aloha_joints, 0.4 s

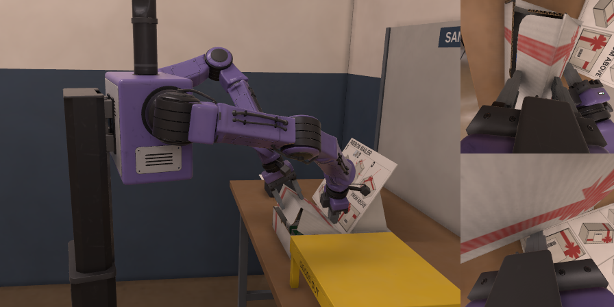R joints 83 12 62 54 104 45 34, 644 -31 70, 21 37 -91, 18 90 40, 0. L joints 114 8 42 105 56 45 -5, 508 13 138, 44 -11 -89, 86 -21 45, 57. Torso joints 825. Base. Camera -151 -1120 603, 36 90 -24, 93 -36 2
[1.992, 0.133, 0.738, 1.838, 0.979, 0.791, -0.095, 0.61, 1.445, 0.202, 1.074, 0.936, 1.810, 0.785, 0.586, 0.00, 0.825, 0.000, 0.000, 0.000]

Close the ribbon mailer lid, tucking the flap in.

[1.920, 0.108, 0.736, 1.729, 1.134, 0.767, -0.252, 0.58, 1.442, 0.197, 1.075, 0.933, 1.813, 0.791, 0.584, 0.00, 0.825, 0.000, 0.000, 0.000]
